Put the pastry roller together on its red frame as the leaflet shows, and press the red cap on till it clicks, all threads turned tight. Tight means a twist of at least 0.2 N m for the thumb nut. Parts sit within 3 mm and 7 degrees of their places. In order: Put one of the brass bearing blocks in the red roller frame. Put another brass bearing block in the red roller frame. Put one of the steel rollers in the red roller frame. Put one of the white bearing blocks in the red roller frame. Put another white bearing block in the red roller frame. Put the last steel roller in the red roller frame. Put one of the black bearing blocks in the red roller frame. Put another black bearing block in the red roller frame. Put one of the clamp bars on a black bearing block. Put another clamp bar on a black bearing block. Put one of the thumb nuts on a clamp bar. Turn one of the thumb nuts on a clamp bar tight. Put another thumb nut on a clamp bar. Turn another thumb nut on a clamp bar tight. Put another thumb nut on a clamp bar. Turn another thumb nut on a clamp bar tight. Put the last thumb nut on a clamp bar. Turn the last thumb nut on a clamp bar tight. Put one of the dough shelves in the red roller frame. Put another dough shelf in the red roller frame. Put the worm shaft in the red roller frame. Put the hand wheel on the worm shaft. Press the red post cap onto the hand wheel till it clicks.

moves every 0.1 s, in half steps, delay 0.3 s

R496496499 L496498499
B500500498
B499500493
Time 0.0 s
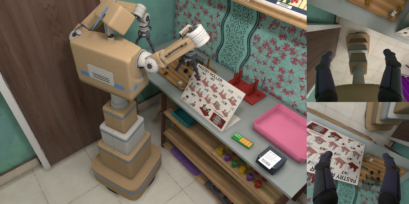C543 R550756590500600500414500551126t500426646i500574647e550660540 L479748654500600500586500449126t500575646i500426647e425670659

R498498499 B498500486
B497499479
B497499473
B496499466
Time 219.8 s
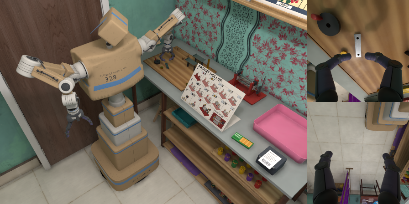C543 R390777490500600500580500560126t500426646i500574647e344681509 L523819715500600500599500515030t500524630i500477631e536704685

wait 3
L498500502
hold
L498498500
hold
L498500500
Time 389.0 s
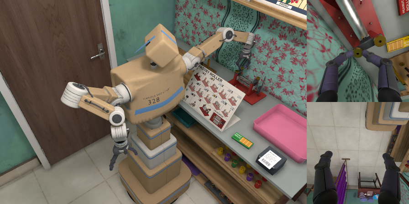C543 R457777438500600500580500560126t500426646i500574647e411681457 L664793655504600501400504498018t500517645i500483645e609707628

L498496500500606500500
L496496500500606500500
L496496500500608500500t500475487i500537479
L496496500498606500500
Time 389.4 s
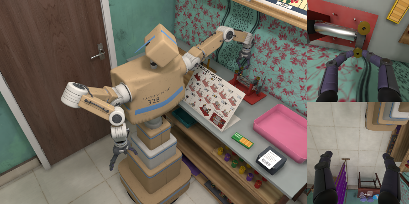C543 R457777438500600500580500560126t500426646i500574647e411681457 L664793655503600497436504577018t500517645i500483645e609706627

L496494500498606500500
L496496500500608500500
L496496500500606500500
L496494500500608500500
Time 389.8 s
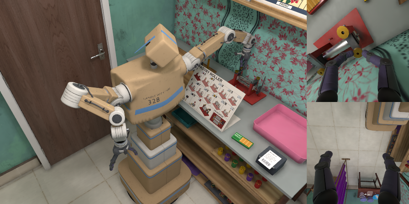C543 R457777438500600500580500560126t500426646i500574647e411682457 L664793655500600495501505600018t500517645i500483645e610707626

L496496500500606500500e508526501
L496496500500606498500
L496496500498608500500
L496496500498600500500
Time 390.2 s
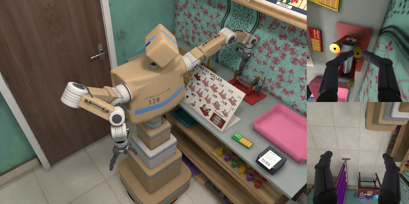C543 R457777438500600500580500560126t500426646i500574647e411682457 L664793655497600497572505569018t500518645i500483645e612709625

L496496500498586500500
L496494500500560500500
L496496500500528500500
hold
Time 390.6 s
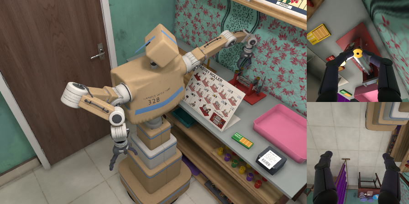C543 R457777438500600500580500560126t500426646i500574647e411682457 L664793655495600500600505500018t500518645i500483645e613714625

hold
L496496500500496498500t500480491i500529486
L496494500500490498500t500493498i500510497
L496494500500464500500t500501500i500499500
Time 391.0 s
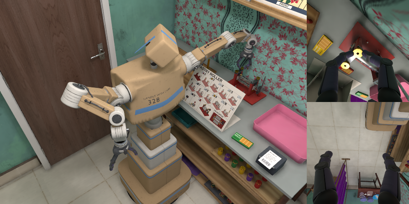C543 R457777438500600500580500560126t500426646i500574647e411681457 L664793655495600501598505480018t500518645i500483645e613716625

L496496502500436500500t500503500i500497500
L496496502500412500500
L496496502500400500500
L496496500500394500500
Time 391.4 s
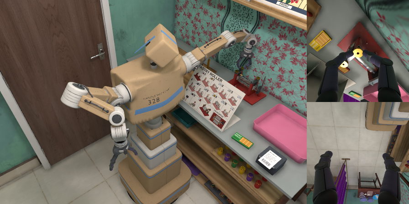C543 R457777438500600500580500560126t500426646i500574647e411681457 L664793655496600499600505506023t500521645i500481646e613714625

L498496500500390500500
L498496502502392500500
L496498500502392500500
L496496500500392500500
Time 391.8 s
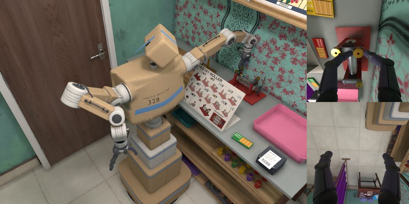C543 R457777438500600500580500560126t500426646i500574647e411681457 L664793655497600496574505568026t500522645i500480646e612711625

L496496500500394500500
L496496502502392500500
L498496502502394500500
L498496500500392500500
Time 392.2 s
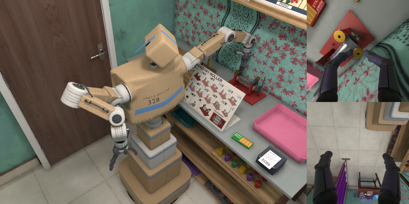C543 R457777438500600500580500560126t500426646i500574647e411681457 L664793655500600495501505600026t500522645i500479646e611707626

L496496500500390500500
L496496500500392500500t500501500i500498500e498496502
L496496500500392500500t500502501
L496496500502392500500
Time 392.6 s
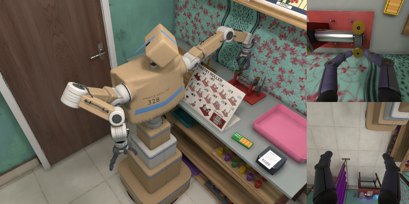C543 R457777438500600500580500560126t500426646i500574647e411681457 L664793655504600497422505563026t500521645i500479646e609706627

L496498500500390500500
L498498500500392500500t500501500i500499501
L498498500500396500500
L496496500500406500500t500501500
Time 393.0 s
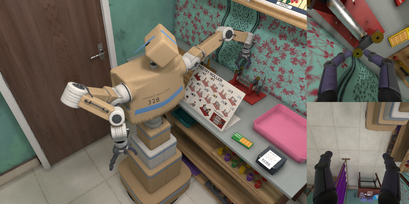C543 R457777438500600500580500560126t500426646i500574647e411681457 L664793655504600501401504486029t500523646i500477646e609707628

L496496500500422500500
L496496500500456500500
L496498502500484500500
hold
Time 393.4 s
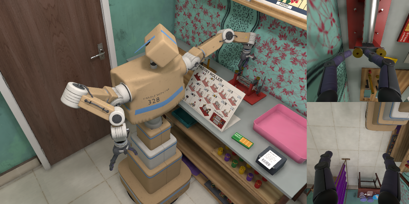C543 R457777438500600500580500560126t500426646i500574647e411681457 L664793655503600503433504426031t500524646i500476647e611711627

hold
L498496500500504500500t500495500i500505500
L498496500500510500500
L496496500500534500500i500505500
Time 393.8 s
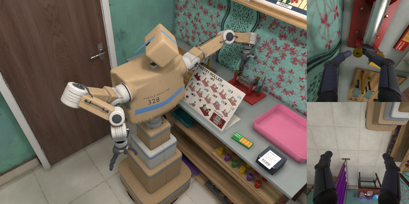C543 R457777438500600500580500560126t500426646i500574647e411681457 L664793655502600503438504421031t500524646i500476647e611712627

L496496500500564500500t500497499i500506498
L496496500500588500500t500487495i500521491
L496498500500602500500t500478490i500533483
L496496502500608498500t500477489i500534482
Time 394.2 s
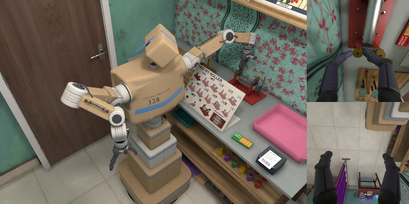C543 R457777438500600500580500560126t500426646i500574647e411681457 L664793655503600503420504440023t500520646i500481647e611710627

L496496502500608498500
L496496500500608500500t500478490i500533483
L498496500500608500500t500479491i500532484
L498496500500608500500
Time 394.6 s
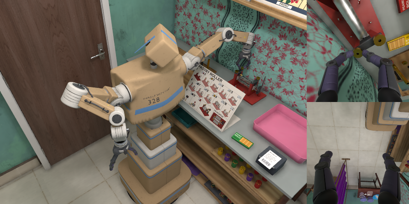C543 R457777438500600500580500560126t500426646i500574647e411681457 L664794655505600500401505513019t500518645i500483646e608707628

L496494500500608500500i500531484
L496496500500608500500t500480491i500530485
L498496500500606500500
L498496500500608500500
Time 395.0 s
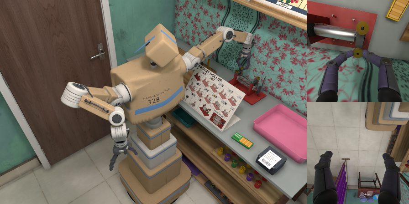C543 R457777438500600500580500560126t500426646i500574647e411681457 L664794655503600497434504575019t500518645i500483646e609706627

L496496500498610500500i500529486
L496496500498608500500
L496496500500606500500
L496496500500608498500e508520497
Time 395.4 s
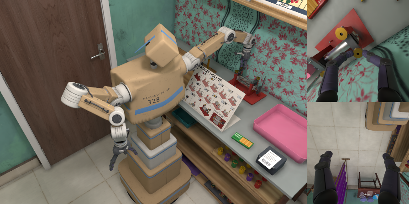C543 R457777438500600500580500560126t500426646i500574647e411681457 L664794655499600496519504598019t500518645i500483646e611708625

L496496500498606498500t500481492
L496496500498608500500
L496496500500604500500i500528487
L496496500500594500500i500527487
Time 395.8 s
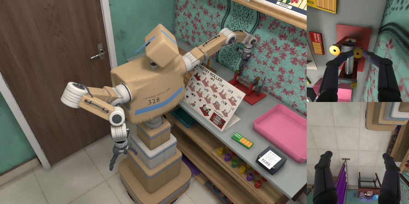C543 R457777438500600500580500560126t500426646i500574647e411682457 L664794655497600497584504555019t500518645i500483646e612711625

L496496500498578500500
L496496500498546500500t500482492i500526488
Lt500482493i500525489
Lt500483493
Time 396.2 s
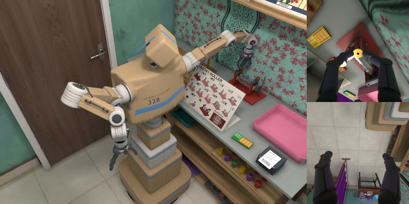C543 R457777438500600500580500560126t500426646i500574647e411682457 L664794655495600500600505494019t500518645i500483646e613714624

hold
Lt500487495i500518492
Lt500495499i500506498
L496496500500490498500t500501500i500499500
L498496500500462498500t500503500i500497500
L498496500500434500500t500504500i500496500
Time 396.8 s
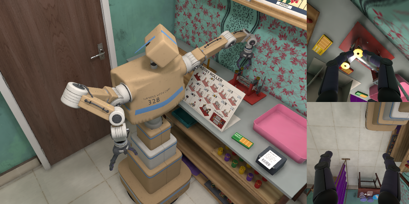C543 R457777438500600500580500560126t500426646i500574647e411682457 L664794655495600500598505481020t500519646i500483646e613715625

L498496500500412500500
L498498502500396500500t500501500i500497500
L498498502500392500500i500497500
L496496500502390500500
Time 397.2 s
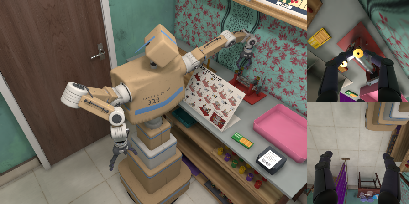C543 R457777438500600500580500560126t500426646i500574647e411682457 L664793655496600499600504506026t500522646i500480646e613714625

L496494500502392500500t500501500
L496496500500392500500
L498496500500390500500
L496496502502390500500
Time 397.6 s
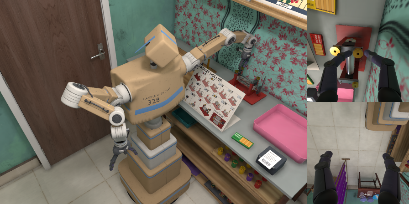C543 R457777438500600500580500560126t500426646i500574647e411682457 L664794655497600496566505575030t500524646i500477646e612710625

L496496502502392500500
L496496500500394500500
L498496500500392500500
L498496500500392500500
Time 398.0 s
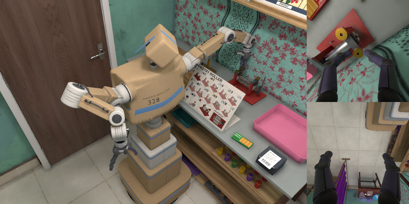C543 R457777438500600500580500560126t500426646i500574647e411682457 L664794655501600496481504598032t500525646i500476646e610706626

L496498500500392500500e498496502
L496496500500394500500
L496496502502392500500
L498496500500392500500
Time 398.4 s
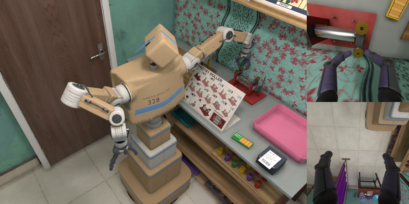C543 R457777438500600500580500560126t500426646i500574647e411682457 L664793655504600497421505562032t500525646i500476646e609706628

L498498500500390500500
L496498500500396500500
L496496500500406500500
L496496500500422500500
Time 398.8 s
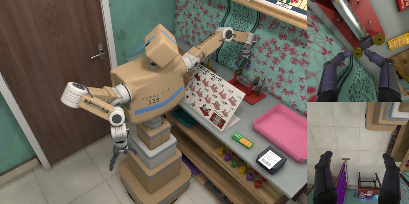C543 R457777438500600500580500560126t500426646i500574647e411681457 L664793655504600501401505486032t500525646i500476646e609707628

L496498500500454500500
L496498500500484500500
hold
hold
